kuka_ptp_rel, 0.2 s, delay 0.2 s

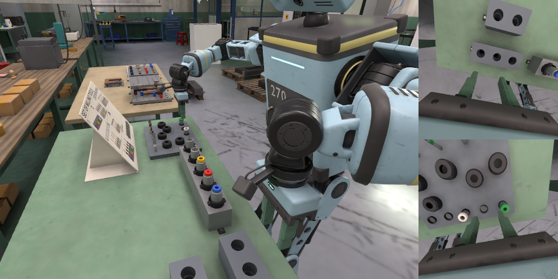R joints 76 83 -79 112 -98 78 -150, 358 -456 938, -1 0 -100, 0 -100 0, 43. L joints 131 76 -119 117 -84 87 -142, 378 401 1058, 0 0 -100, -1 -100 0, 46. Torso joints 499. Base. Camera 592 655 1413, -28 -83 -48, -95 32 1

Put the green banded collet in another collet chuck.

R: PTP_REL {A1 -0.65, A2 0.42, A3 -0.30, A4 -1.24, A5 0.16, A6 -1.13, A7 -1.59}
L: PTP_REL {A1 0.03, A2 0.06, A3 0.01, A4 0.09, A5 -0.02, A6 0.03, A7 0.03}
